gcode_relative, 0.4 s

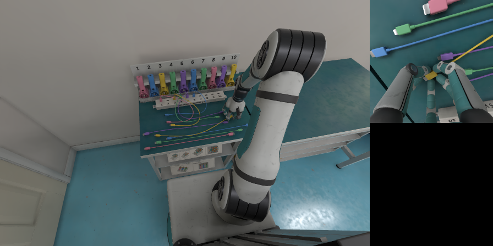R 512 -194 15, 0 0 -100, 93 38 0, 21, tips 0 -17 147, 19 -7 147, 11 16 147, -12 16 147, -27 -9 147. Base. Head -10 56. Camera 11 174 756, 55 -10 -83, -17 -99 0

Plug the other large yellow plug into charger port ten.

G91 G1 X0.0 Y0.0 Z0.0 A0.0 B0.0 C0.0 S17.0
M100 (thumb) 0.0 4.9 -0.8
M100 (index) -0.5 0.2 -0.9
M100 (middle) -0.2 -0.3 -0.8
M100 (ring) -0.3 -0.4 -0.8
M100 (little) 1.9 0.4 -0.5
